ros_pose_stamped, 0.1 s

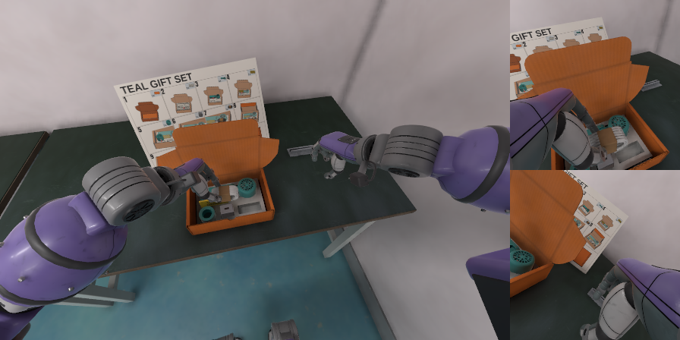R 437 -251 144, 13 3 -99, 96 26 14, 26, tips 15 18 124, 15 75 125, 6 44 74, -10 40 66. L 409 27 154, -10 -44 -89, -100 4 9, 11, tips 15 -28 124, 16 -65 125, 6 -44 63, -10 -42 56. Base. Head -11 53. Camera 157 -15 558, 58 -12 -80, -20 -98 0
right_pose: {position: {x: 0.4371, y: -0.2512, z: 0.1438}, orientation: {x: 0.607, y: 0.791, z: 0.054, w: 0.043}}
right_gripper: {position: 0.0263}
right_thumb: {thumb_x: 0.0152, thumb_y: 0.0182, thumb_z: 0.1241}
right_index: {index_x: 0.0152, index_y: 0.0751, index_z: 0.1251}
right_middle: {middle_x: 0.0060, middle_y: 0.0437, middle_z: 0.0738}
right_ring: {ring_x: -0.0099, ring_y: 0.0403, ring_z: 0.0659}
left_pose: {position: {x: 0.4087, y: 0.0266, z: 0.1543}, orientation: {x: 0.681, y: -0.695, z: 0.125, w: 0.192}}
left_gripper: {position: 0.0113}
left_thumb: {thumb_x: 0.0152, thumb_y: -0.0284, thumb_z: 0.1239}
left_index: {index_x: 0.0159, index_y: -0.0649, index_z: 0.1255}
left_middle: {middle_x: 0.0061, middle_y: -0.0445, middle_z: 0.0633}
left_ring: {ring_x: -0.0100, ring_y: -0.0422, ring_z: 0.0563}
base: {forward: 0.0000, left: 0.0000, turn_left: 0.000}
head: {pan: -0.200, tilt: 0.932}

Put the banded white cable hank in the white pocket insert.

right_pose: {position: {x: 0.4369, y: -0.2512, z: 0.1438}, orientation: {x: 0.607, y: 0.792, z: 0.055, w: 0.042}}
right_gripper: {position: 0.0267}
right_thumb: {thumb_x: 0.0153, thumb_y: 0.0180, thumb_z: 0.1241}
right_index: {index_x: 0.0152, index_y: 0.0743, index_z: 0.1251}
right_middle: {middle_x: 0.0060, middle_y: 0.0438, middle_z: 0.0740}
right_ring: {ring_x: -0.0099, ring_y: 0.0404, ring_z: 0.0659}
left_pose: {position: {x: 0.4149, y: -0.0216, z: 0.1238}, orientation: {x: 0.695, y: -0.680, z: 0.133, w: 0.189}}
left_gripper: {position: 0.0000}
left_thumb: {thumb_x: 0.0160, thumb_y: -0.0383, thumb_z: 0.1210}
left_index: {index_x: 0.0164, index_y: -0.0554, index_z: 0.1226}
left_middle: {middle_x: 0.0061, middle_y: -0.0446, middle_z: 0.0633}
left_ring: {ring_x: -0.0099, ring_y: -0.0419, ring_z: 0.0565}
base: {forward: 0.0002, left: 0.0002, turn_left: 0.000}
head: {pan: -0.200, tilt: 0.930}
